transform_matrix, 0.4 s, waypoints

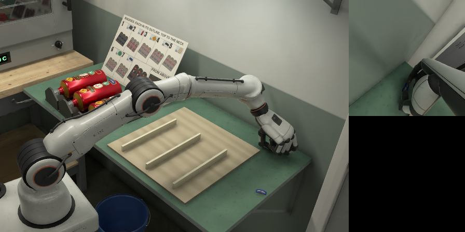R 884 -209 2, 11 3 -99, 39 -92 2, 14, tips 24 41 155, 25 90 157, 9 62 96, -14 58 85, -30 58 77. Base. Camera -223 -925 949, 53 64 -55, 80 -60 7
matrix: 0.913 0.394 0.107 0.884 0.393 -0.919 0.027 -0.209 0.108 0.018 -0.994 0.002; gripper: 0.014; thumb: 0.024 0.041 0.155; index: 0.025 0.090 0.157; middle: 0.009 0.062 0.096; ring: -0.014 0.058 0.085; little: -0.030 0.058 0.077
base: 0.000 0.000 0.000

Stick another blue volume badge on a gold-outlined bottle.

matrix: 0.869 0.485 0.101 0.868 0.484 -0.874 0.038 -0.175 0.107 0.016 -0.994 0.040; gripper: 0.011; thumb: 0.024 0.043 0.154; index: 0.026 0.087 0.156; middle: 0.009 0.063 0.095; ring: -0.015 0.059 0.084; little: -0.030 0.057 0.076
